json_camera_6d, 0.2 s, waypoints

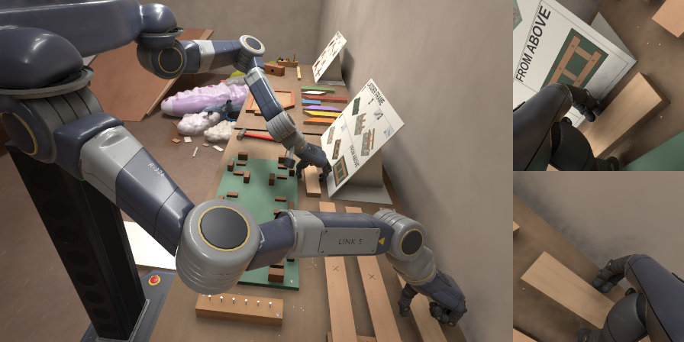R 334 283 596, -3 87 48, 100 6 -4, 57, tips 15 11 124, 24 83 125, 6 83 125, -10 40 66, -22 39 60. L 182 16 997, 0 60 80, -100 -6 4, 56, tips 15 -11 124, 24 -82 125, 6 -83 125, -10 -40 66, -21 -39 60. Base. Camera 573, 3 -84 -55
{"right": {"position": [0.334, 0.283, 0.596], "rotation": [0.061, -0.481, 0.875, 0.998, 0.058, -0.037], "gripper": 0.057, "thumb": [0.015, 0.011, 0.124], "index": [0.024, 0.083, 0.125], "middle": [0.006, 0.083, 0.125], "ring": [-0.010, 0.040, 0.066], "little": [-0.022, 0.039, 0.060]}, "left": {"position": [0.182, 0.016, 0.997], "rotation": [-0.075, 0.799, -0.596, -0.997, -0.061, 0.045], "gripper": 0.056, "thumb": [0.015, -0.011, 0.124], "index": [0.024, -0.082, 0.125], "middle": [0.006, -0.083, 0.125], "ring": [-0.010, -0.040, 0.066], "little": [-0.021, -0.039, 0.060]}, "base": [0.000, 0.000, 0.000]}

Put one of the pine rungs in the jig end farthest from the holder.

{"right": {"position": [0.335, 0.283, 0.596], "rotation": [0.061, -0.481, 0.874, 0.998, 0.058, -0.037], "gripper": 0.047, "thumb": [0.015, 0.016, 0.124], "index": [0.024, 0.078, 0.125], "middle": [0.006, 0.078, 0.125], "ring": [-0.010, 0.040, 0.066], "little": [-0.021, 0.039, 0.060]}, "left": {"position": [0.182, 0.016, 0.997], "rotation": [-0.075, 0.799, -0.596, -0.997, -0.060, 0.046], "gripper": 0.047, "thumb": [0.015, -0.016, 0.124], "index": [0.024, -0.077, 0.125], "middle": [0.006, -0.078, 0.125], "ring": [-0.010, -0.040, 0.066], "little": [-0.021, -0.039, 0.060]}, "base": [0.000, 0.000, 0.000]}
